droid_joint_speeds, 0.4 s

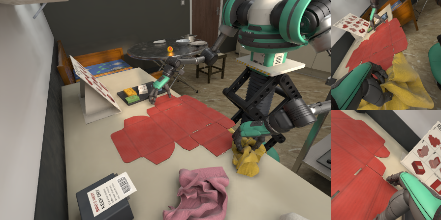R joints 25 19 -28 94 19 -66 13, 548 -118 815, 2 0 -100, 96 29 3, 96, tips 15 -12 123, 21 106 124, 4 107 125, -13 107 122, -28 104 102. L joints -19 36 26 110 75 -80 -63, 337 366 819, 1 -1 -100, -57 82 -2, 32, tips 16 -26 124, 21 -77 125, 4 -69 125, -12 -59 122, -28 -59 109. Torso joints 289. Base. Camera 717 743 1298, -18 -82 -54, -96 26 -8

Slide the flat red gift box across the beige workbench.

[0.00, 0.00, 0.00, 0.00, 0.00, 0.00, 0.00, 0.00, 0.002, 0.004, 0.001, 0.000, 0.000, 0.000, 0.000, 0.000, 0.000, 0.000, 0.000, 0.000, 0.000, 0.000, 0.000, 0.00, 0.00, 0.00, 0.00, 0.00, 0.00, 0.00, 0.80, 0.000, -0.014, 0.000, 0.002, 0.010, 0.000, 0.000, 0.014, 0.000, 0.000, 0.018, 0.000, 0.000, 0.019, 0.000, 0.000, 0.000, 0.000, 0.000]
